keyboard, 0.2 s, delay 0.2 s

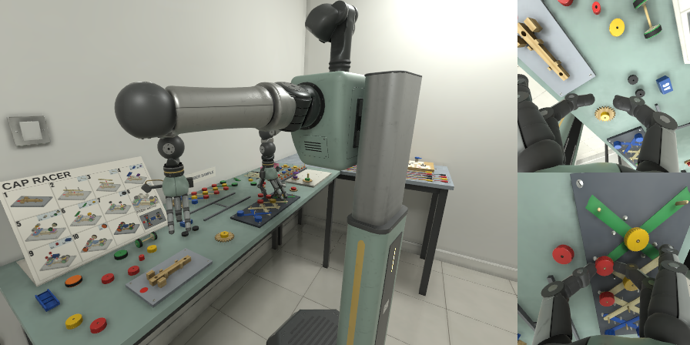R 46 432 1128, 2 100 -3, 83 -3 -55, 22, tips 0 -19 142, 23 85 143, 0 20 145, -23 90 140. L -262 348 709, 1 100 0, -33 0 94, 24, tips 0 22 129, 23 -102 129, 0 -20 131, -23 -102 129. Base. Camera 460, 0 27 96, 100 1 0

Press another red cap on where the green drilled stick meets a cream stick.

R> a1 x15 index 0 1 -1 middle 0 -1 -2 ring 0 -1 1
